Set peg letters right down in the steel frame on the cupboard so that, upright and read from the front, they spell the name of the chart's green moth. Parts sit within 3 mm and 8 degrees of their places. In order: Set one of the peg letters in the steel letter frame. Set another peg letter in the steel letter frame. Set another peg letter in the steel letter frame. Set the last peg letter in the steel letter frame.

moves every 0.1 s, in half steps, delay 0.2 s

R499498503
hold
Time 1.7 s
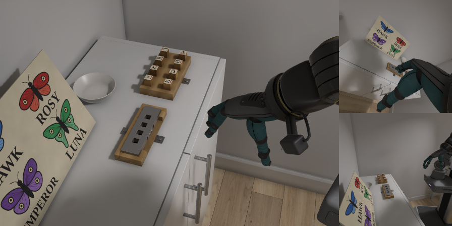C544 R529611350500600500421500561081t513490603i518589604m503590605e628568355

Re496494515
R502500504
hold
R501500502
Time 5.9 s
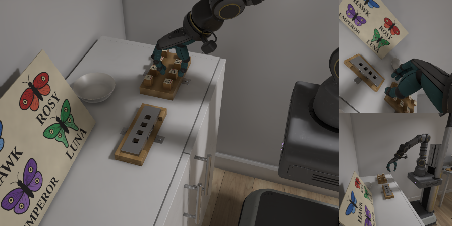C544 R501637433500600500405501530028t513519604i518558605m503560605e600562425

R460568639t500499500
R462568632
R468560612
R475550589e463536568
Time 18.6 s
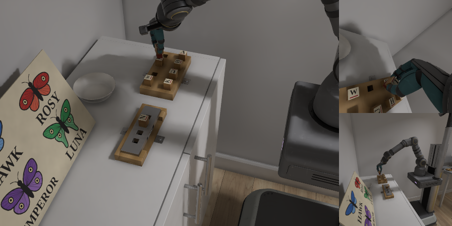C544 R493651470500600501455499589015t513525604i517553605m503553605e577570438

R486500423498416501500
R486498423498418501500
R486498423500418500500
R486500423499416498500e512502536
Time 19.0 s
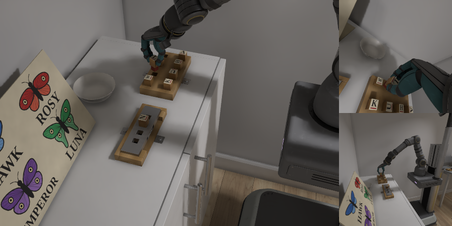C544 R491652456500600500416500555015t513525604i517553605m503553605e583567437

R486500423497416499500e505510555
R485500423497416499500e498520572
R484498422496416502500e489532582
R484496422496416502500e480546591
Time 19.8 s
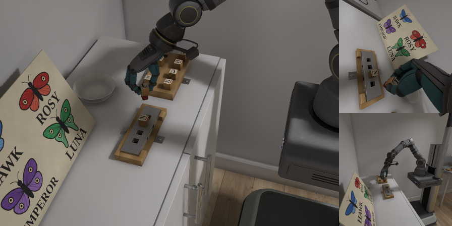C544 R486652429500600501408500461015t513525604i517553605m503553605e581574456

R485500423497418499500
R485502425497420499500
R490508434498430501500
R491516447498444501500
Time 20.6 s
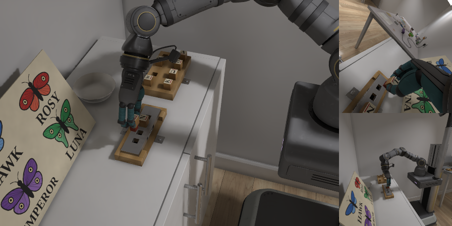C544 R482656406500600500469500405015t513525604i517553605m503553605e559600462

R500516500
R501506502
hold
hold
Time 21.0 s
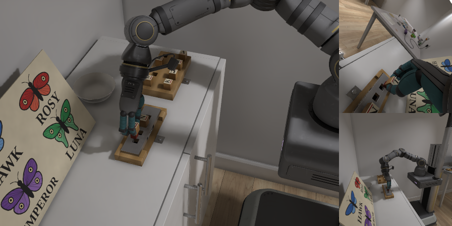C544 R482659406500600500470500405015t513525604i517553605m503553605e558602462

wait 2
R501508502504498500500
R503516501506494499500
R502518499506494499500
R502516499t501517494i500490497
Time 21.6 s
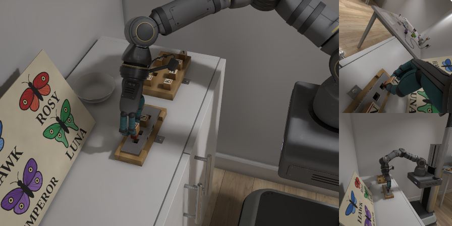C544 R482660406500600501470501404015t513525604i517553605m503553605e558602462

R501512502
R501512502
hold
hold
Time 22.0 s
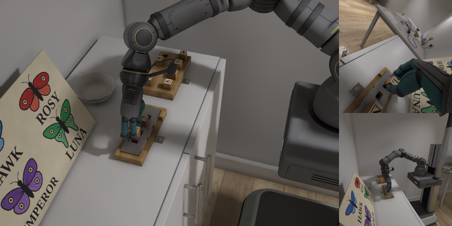C544 R482664406500600503473503404015t513526604i518553605m503553605e557603462

hold
hold
R501506502
R501514502
R501518502
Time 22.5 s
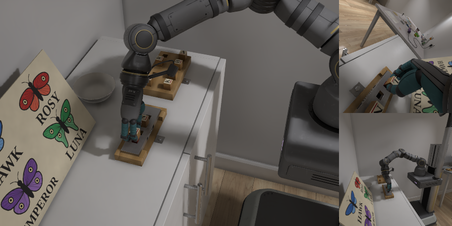C544 R482664406500600503472503404015t513526604i518553605m503553605e557603462

R500516500t501512496i499492497m501495498
Rt500504499i500497499m500498499
R500500500t500499500i500501500m500501500
R501494502t500499500i500502500m500502500
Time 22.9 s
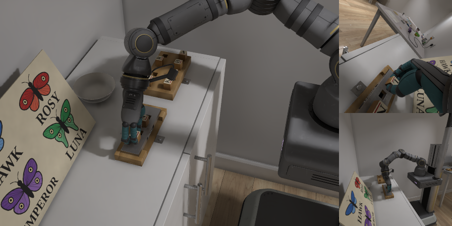C544 R482667406500600503473503404015t513525604i518553605m503553605e557604462

R501492502t500499500i500502500m500502500
R501482502t500498500i500502500m500502500
R501470502t500495500i500504500m500505500
R502454504498500501500i500504500
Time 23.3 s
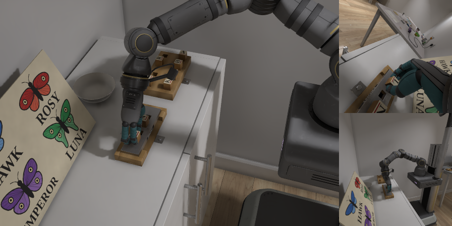C544 R482666406500600503473503404020t513523604i518556605m503556605e557604462

R503446512t500497500
R511452533
R521466556497500499500e532492536
R533482586496502500500
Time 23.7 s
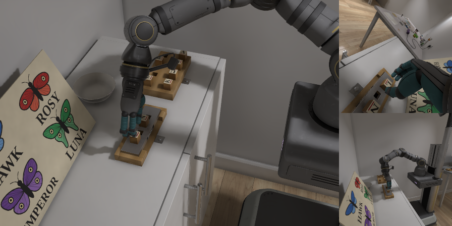C544 R483658407500600502472502404028t513519604i518559605m503560606e558601462

R541492609
R545498622
R547498626
R547500626499502498500
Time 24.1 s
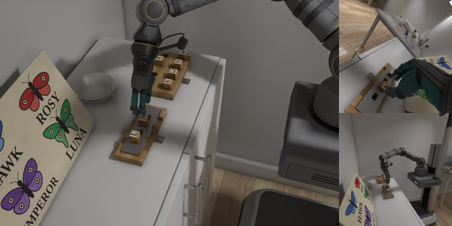C544 R489655425500600500472500404028t513519604i518560605m503560606e569600473

R548500628
R547502626500502500500e560514539
R545504622
R540512607
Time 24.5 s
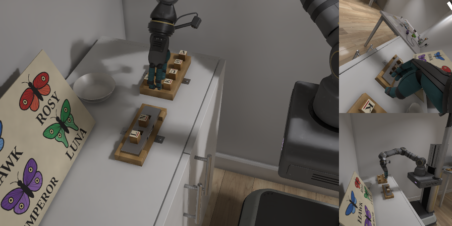C544 R498655448500600500470500404028t513519604i518560605m503560606e581600480

R531518587
R521520554501502497500
R511518528
hold
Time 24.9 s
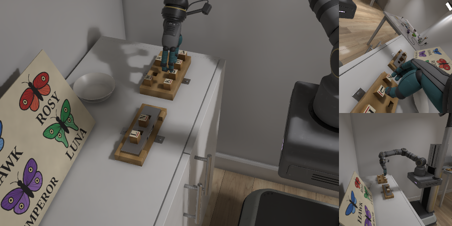C544 R504658464500600500470500405029t513519604i518560605m503560606e587603484

hold
R500502500
hold
hold
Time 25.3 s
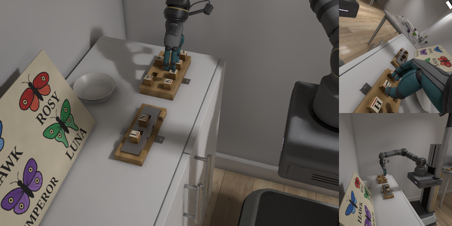C544 R505659466500600500469500405029t513519604i518560605m503560606e587604485

R499510503500498500500
R499522503
R499534503
R500536500t500502500i500497500m500497500
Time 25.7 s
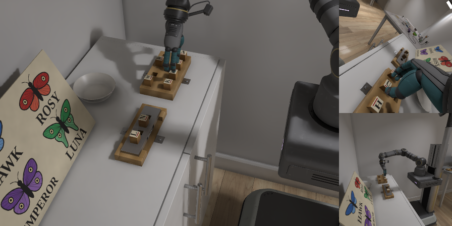C544 R505661466500600500470500405029t513519604i518560605m503560606e587605485

R500530500t500505500i500495500m500494500
R500520500
R500510500t500504500i500495500m500494500
R499504498t500503500i500495500m500494499
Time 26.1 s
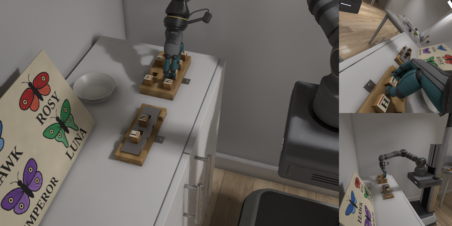C544 R505667466500600500470500405022t513522604i518556605m503556606e586607485

Rt500503500i500499500m500499499
R498498501t500505499i500497499m500498499
R498488501t501512496i499493497m501496498
R500476500t501516494i499489496m501493497
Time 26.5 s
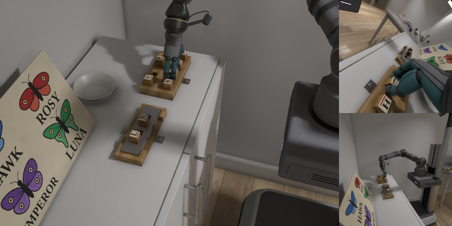C544 R505667466500600500470500405018t513524605i518554605m503554605e586607486

R499460498
R500446496500502500500t501516495i500489497m500493498
R493440485500514500500
R488440468500528500500e517464490
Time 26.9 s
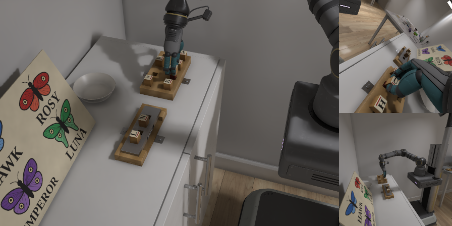C544 R504663466500600500470500405015t513525604i517553605m504553605e586605485

R479454444500548500500
R471468423498562501500
R465484410498574501500
R464494402498580501500
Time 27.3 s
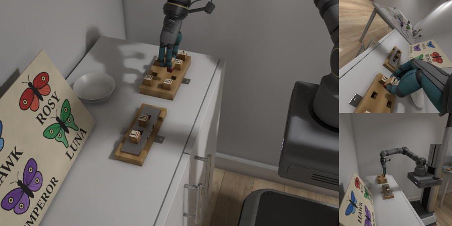C544 R502653459500600501452501413015t513525604i518552605m503553605e589599483

R463500400500584500500
R463502400500584500500
R464504402500584500500
R463502405501582502500
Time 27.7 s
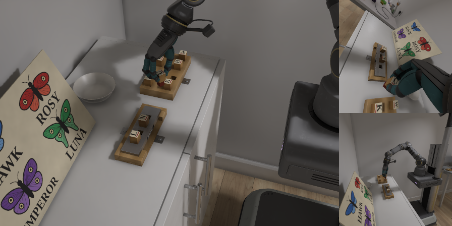C544 R494652440501600501412502452015t513525604i518552605m503553605e588579466

R465496408501578502500e466450349
R464490411500574504500e469476375
R466496421500568504500e466496408
R471506432502560504500
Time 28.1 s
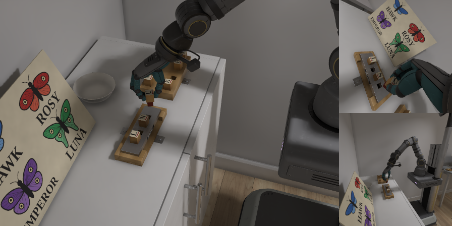C544 R488653423502600500400502498015t513525604i518552605m503553605e581569440

R478520453502544504500
R487532473503528501500
R495534489
R498530496
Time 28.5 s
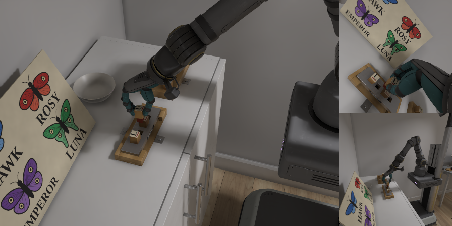C544 R484655413501600500403501526015t513525604i518552605m503553605e576570431

R500520500501500502500
hold
hold
hold
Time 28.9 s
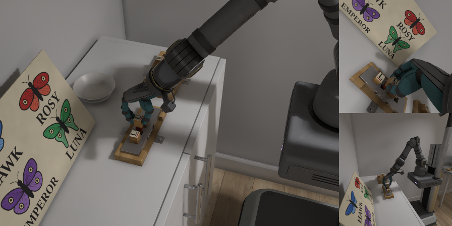C544 R484660412500600500404500529015t513525604i518552605m503553605e573572429

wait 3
R499498503
hold
hold
R499500503
R500506504498502501500
R500510504
R501512502498502501500
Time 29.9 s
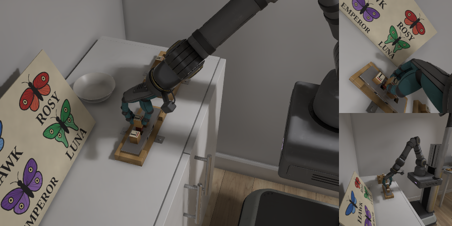C544 R484660412500600500404500529015t513525604i518552605m503553605e573572429

R500512500
R500512500
R501512502
R501508502
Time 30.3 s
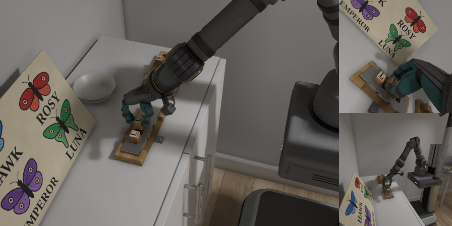C544 R484662413500600499405500530015t513525604i518552605m503553605e572572429

R501504502
hold
hold
R501508502
R501514502
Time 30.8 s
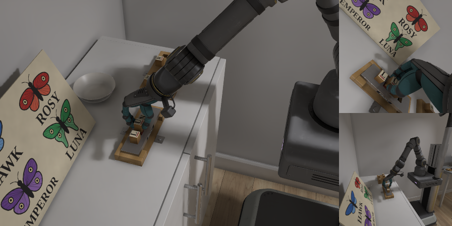C544 R484664413500600500405500530015t513525604i518552605m503553605e571573429

R501518502
R499516503t502512496i499492497m500495498
Rt501504499i500497499m500498499
R501502502t500499500i500501500m500501500
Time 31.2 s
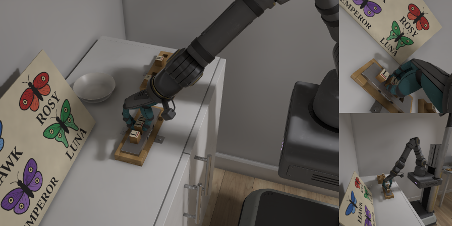C544 R484666413500600500405500530015t513525604i518552605m503553606e570573428

R501496502t499499500i500501500m500502500
R501492502t499498500i500502500m500502500
R500482500t500498500i500502500m500502500
R501470502t500495500i500506500m500506500
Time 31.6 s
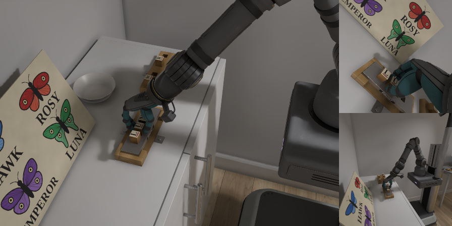C544 R484667413500600500405500530019t513523604i518554605m503555606e570573428

R500454504500502500500t500496500i500505500m500505500
R503446512500506500500t500498500
R511452533500520500500
R520466559500534500500
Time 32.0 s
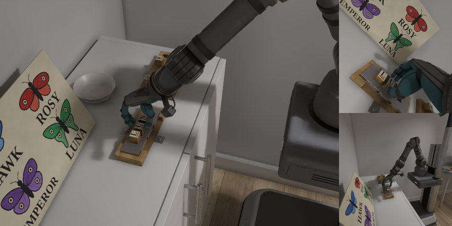C544 R484661413499600500405500531028t513519604i518559605m503560606e573571429

R531482591499554498500
R540492616499568498500
R546498629501576497500
R548500634502580499500
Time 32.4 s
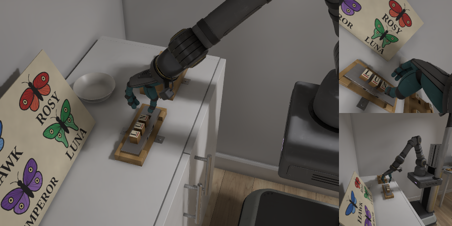C544 R488655424500600499415500553029t513519604i518560605m503560606e578569429

R549500636502582499500
R547500637502582499500
R547500637502582499500
R547500635502580499500
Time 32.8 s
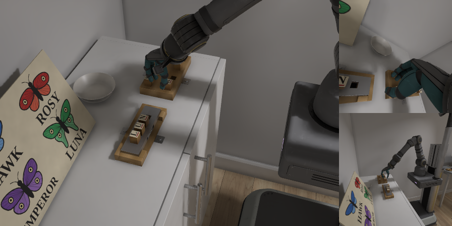C544 R496655448500600499450500587029t513519604i518560605m503560606e579568431

R548502634500580500500e476516535
R546504629500578500500
R541512613500568500500
R533520591502554499500
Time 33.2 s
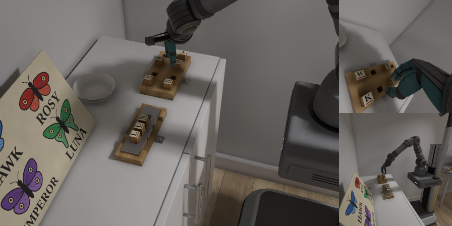C544 R505655472499600500498500600029t513519604i518560605m503560606e576571437

R520524559502534499500
R511520533502518499500
R504512514
R502504504500502500500
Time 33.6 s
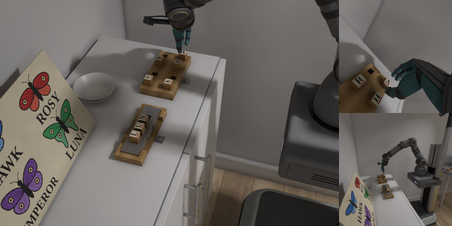C544 R510659487500600500529500596029t513519604i518560605m503560606e571574441

hold
R500500500
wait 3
R499510498
R498522496
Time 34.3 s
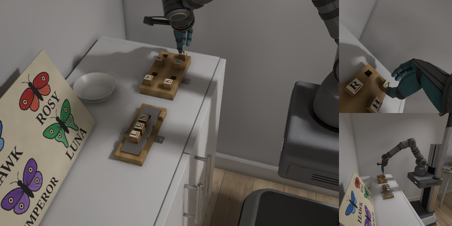C544 R511660488500600500530500595029t513519604i518560605m503560606e571575441

R498532496
R497534499t500502501i500497500m500496500
R498528501t500504501i500495500m500494500
R501518502t500504500i500495500m500494500
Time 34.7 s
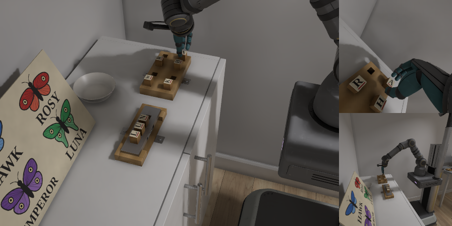C544 R510664487500600500531500595028t513519604i518559605m503559606e569576441

R501510502t500506500i500495500m500494500
R502502504t500505500i500495500m500494500
Rt500504500i500499500m500499499
Rt500506498i499496498m500497498
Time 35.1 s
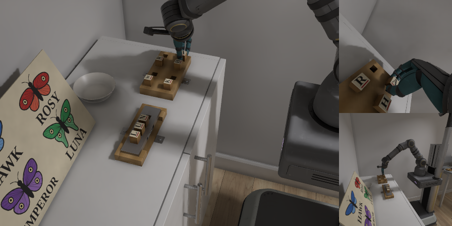C544 R510667488500600500530500595018t513524605i518555606m503554606e568577442

R500490500t501513495i499492497m500495497
R500478500t501518493i499488496m500493497
R500458500t501517494
R498446496500496500500
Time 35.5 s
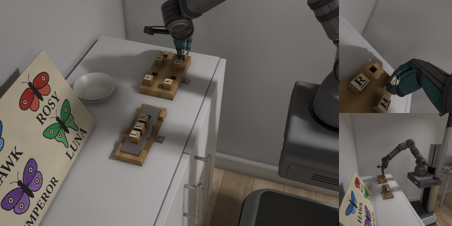C544 R510665488500600500530500595015t513525604i518553605m503553605e568577442

R494438483499486498500
R486442465499472498500
R477454436500452500500
R468470411500436500500
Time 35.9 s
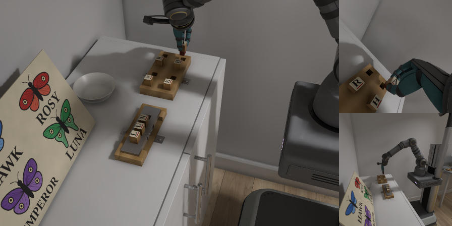C544 R509655485500600500523500597015t513526604i518553605m503553605e573573439

R463484396500424500500
R460494389500420500500
R459498387500416500500
R458498385500416500500
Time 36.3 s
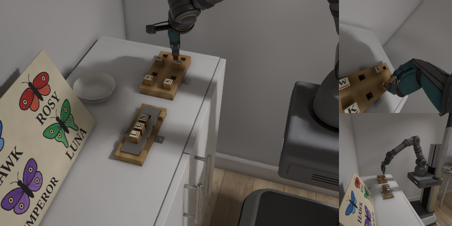C544 R503651468500600500480500598015t513526604i518553605m503553605e580568434

R459500387498416501500
R459500387498416501500
R460500389498418501500
R461500390498420501500
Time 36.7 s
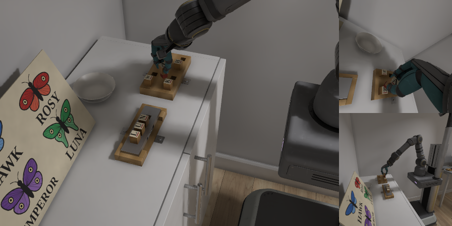C544 R496651449500600501438500579015t513526604i518553605m503553605e583567431

R466506406498430501500
R470516426498444501500
R481528454498464501500
R488536475497480499500e476512511
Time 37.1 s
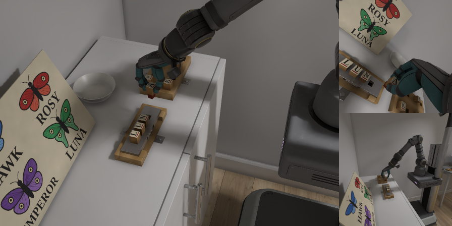C544 R489653429500600501408500538015t513526604i518553605m503553605e582567431

R496534491e480510509
R500528500500498500500
R501516502
hold
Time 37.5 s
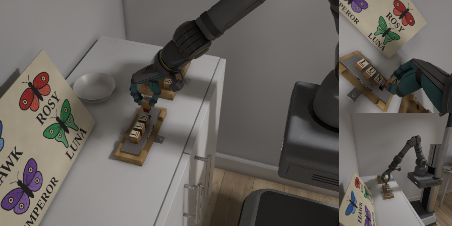C544 R488658426500600500405500530015t513526604i518553605m503553605e579568432

hold
hold
R499506503495496498500
R499512503492492497500
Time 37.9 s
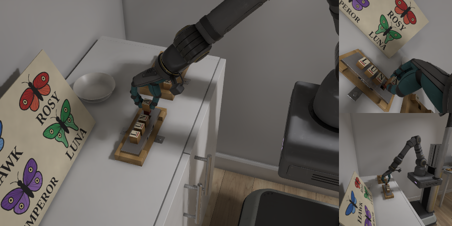C544 R488660426500600500405500530015t513526604i518553605m503553605e578569432

R499516503
R499514503
R501514502t500516495m501493498
R501512502
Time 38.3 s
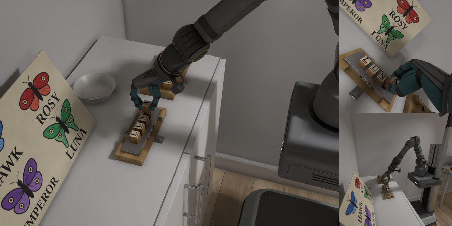C544 R488662426501600497404502527015t513526604i518553605m503553605e577570433

hold
hold
hold
R500508500
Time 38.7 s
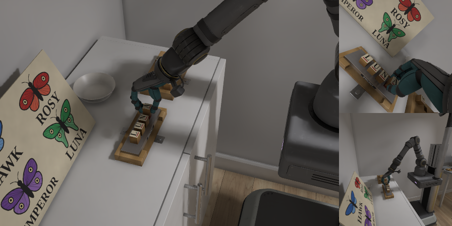C544 R488664426501600497404502527015t512525604i518553605m503553606e576570433

R500516500
R500520500
R500518500t501512496i500492497m500495498
Rt500504499i500497499m500498499
R501500502t500499500i500501500m500501500
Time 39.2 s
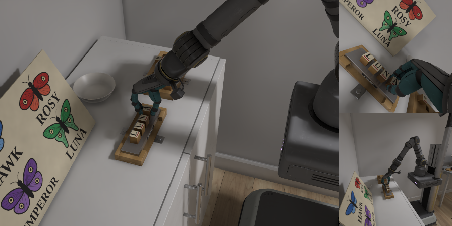C544 R488666426501600497404502527015t512525604i518553605m503553606e574571432

R501496502t500499500i500501500
R501492502t500498500i500502500m500502500
R500484500t500498500i500502500m500502500
R500474500t500495500i500505500m500506500
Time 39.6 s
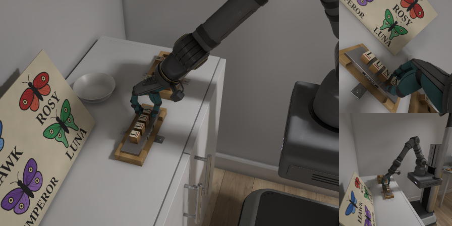C544 R488667426501600497404502527018t512524604i518554605m503554606e574571432

R503458501t500496500
R508442498503500501500t500498500i500502500m500502499
R526430495t500494500i500506500m500505499
R545428488503500501500t501489500i500511500m500510500
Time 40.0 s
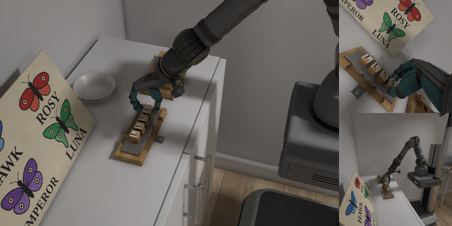C544 R488661426501600497404502527028t512519604i518559605m503560606e578569433

R566432481503500501500t501486500i500514500m500514500
R575442477
R566460481t500494500
R547480487502500499500
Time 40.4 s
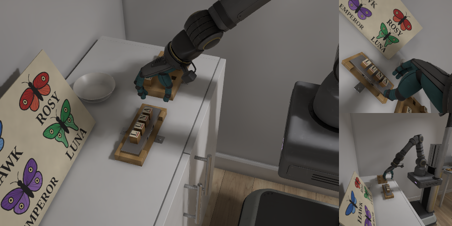C544 R497649423500600499404500527050t513508604i518571605m503571605e593563428

R524492495
R508498498
hold
hold
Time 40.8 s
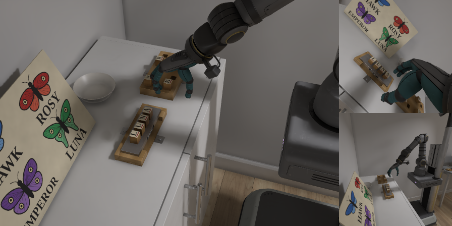C544 R505645421500600500404500527057t513504604i518574605m503574605e600562425

hold
hold
hold
hold
